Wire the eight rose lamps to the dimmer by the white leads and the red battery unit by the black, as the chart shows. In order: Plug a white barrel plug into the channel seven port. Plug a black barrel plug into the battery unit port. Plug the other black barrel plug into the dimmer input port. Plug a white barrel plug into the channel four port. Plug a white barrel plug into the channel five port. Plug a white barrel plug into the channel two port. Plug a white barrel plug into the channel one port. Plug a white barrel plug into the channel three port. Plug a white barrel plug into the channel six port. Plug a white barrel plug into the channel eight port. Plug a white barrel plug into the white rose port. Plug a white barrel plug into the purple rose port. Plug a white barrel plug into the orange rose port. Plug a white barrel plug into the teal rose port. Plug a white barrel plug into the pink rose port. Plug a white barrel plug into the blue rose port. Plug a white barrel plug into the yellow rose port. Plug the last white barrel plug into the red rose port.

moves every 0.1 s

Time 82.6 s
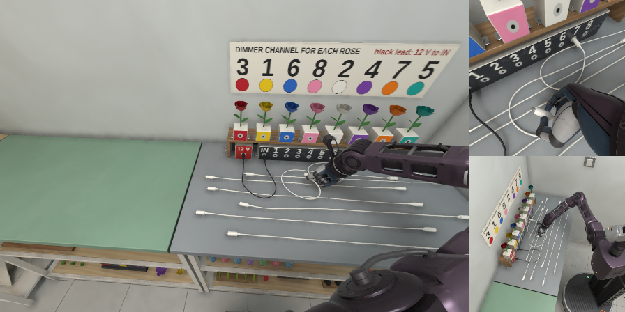C543 R563621353432572511569559543002t515528590i517548592m505537553r491536547l482535542e603544283

R513504522498520502500t501510496i501490494
R513505523498521502500t501512495i501488493
R513505523498521502500t502512494i501488492
R513506523498520502500
R512508523498520502500t502511495
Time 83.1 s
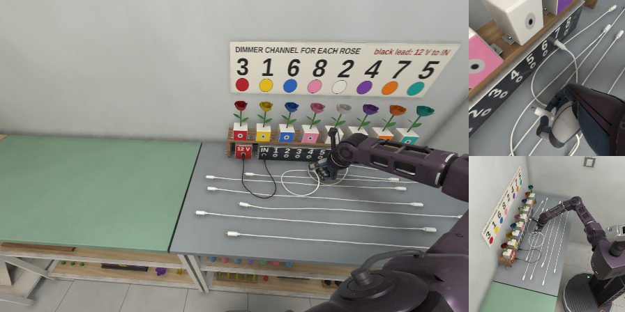C543 R571624365436570532576563514001t515529590i515547591m505537553r491536547l482535542e602555287

R510510523498520502500
R508512522498521502500
R506512523498518501500
R505509523499513500500
R503506518500508500500
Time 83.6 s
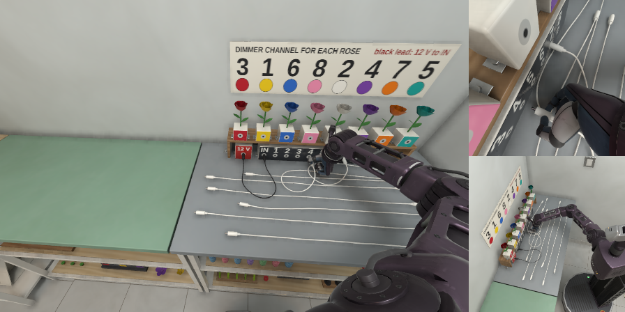C543 R575629377446570546575565490002t515529590i515547591m505537553r491536547l482535542e597570293

R501503510500504500500
hold
R499499499t501507497i502492495
Rt500504499i501494497
hold
